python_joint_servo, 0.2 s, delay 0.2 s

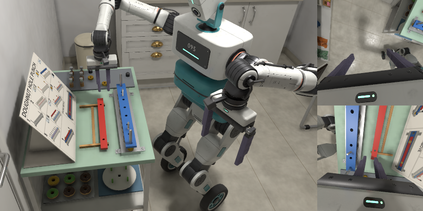R joints 117 47 -118 105 -74 78 -12, 451 -233 99, 0 1 -100, 90 -44 0, 30. L joints 148 59 -130 80 114 -108 14, 430 449 300, 0 0 -100, 0 -100 0, 128. Torso joints 297. Base. Camera 998 816 972, -50 -59 -64, -79 61 6
right.servo_j([2.034, 0.818, -2.057, 1.833, -1.297, 1.360, -0.202])
right.gripper.move(0.030)
left.servo_j([2.590, 1.038, -2.267, 1.390, 1.990, -1.877, 0.243])
left.gripper.move(0.128)
torso.move(0.297)
base.move(0.000, 0.000, 0.000)

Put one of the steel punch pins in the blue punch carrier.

right.servo_j([2.061, 0.991, -2.116, 1.738, -1.331, 1.409, -0.455])
left.servo_j([2.591, 1.036, -2.266, 1.388, 1.990, -1.878, 0.243])
